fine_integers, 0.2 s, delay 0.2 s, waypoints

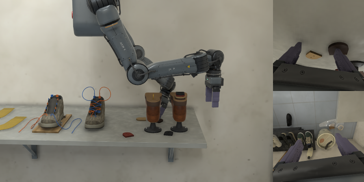R 541 -183 254, 0 0 -100, 0 100 0, 94. L 352 397 27, -47 -19 -86, 38 -92 0, 94. Base. Camera 54 -1762 672, 8 97 -22, 100 -8 0
54125,-18269,25442,1,31415,-1,9400,35247,39724,2669,28815,5763,-7799,9400,0,0,0

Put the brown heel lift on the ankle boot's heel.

54117,-18303,25431,11,31422,-1,9400,35327,39942,2294,28831,5761,-7763,9400,43,-28,6
